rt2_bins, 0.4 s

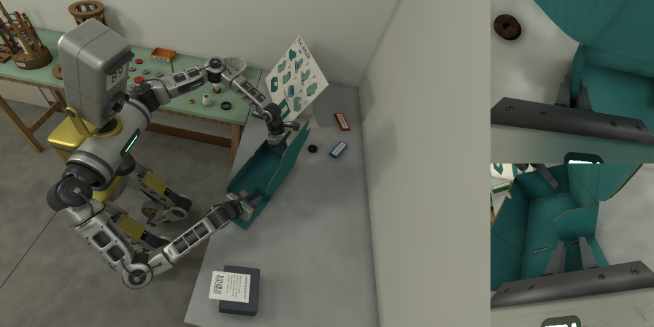R 540 50 25, 44 79 -43, 89 -45 9, 26. L 622 289 39, 47 -17 -87, -33 -94 0, 9. Base. Camera 571 -484 907, -10 61 -79, 97 24 7

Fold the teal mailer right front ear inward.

0 60 101 128 135 143 156 195 128 128 128 128 128 128 243 128 128 128
